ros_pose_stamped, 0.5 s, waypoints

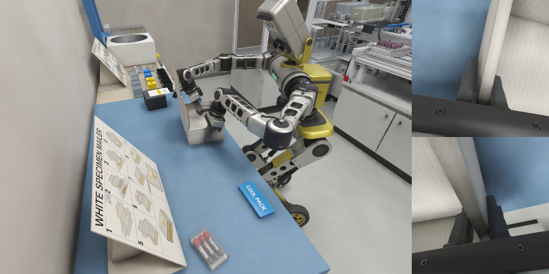R 474 4 816, -36 -7 -93, 24 -97 -2, 18. L 448 241 804, 35 8 -93, 22 -97 0, 9. Base. Camera 440 1047 1399, 1 -81 -59, -100 1 -3
right_pose: {position: {x: 0.4737, y: 0.0042, z: 0.8157}, orientation: {x: 0.976, y: 0.119, z: -0.185, w: 0.012}}
right_gripper: {position: 0.0178}
left_pose: {position: {x: 0.4477, y: 0.2405, z: 0.8041}, orientation: {x: -0.977, y: -0.111, z: -0.183, w: 0.019}}
left_gripper: {position: 0.0091}
base: {forward: 0.0000, left: 0.0000, turn_left: 0.000}

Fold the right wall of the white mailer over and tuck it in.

right_pose: {position: {x: 0.4732, y: 0.0010, z: 0.7900}, orientation: {x: 0.975, y: 0.117, z: -0.187, w: 0.022}}
right_gripper: {position: 0.0091}
left_pose: {position: {x: 0.4482, y: 0.2423, z: 0.7880}, orientation: {x: -0.975, y: -0.116, z: -0.190, w: 0.025}}
left_gripper: {position: 0.0075}
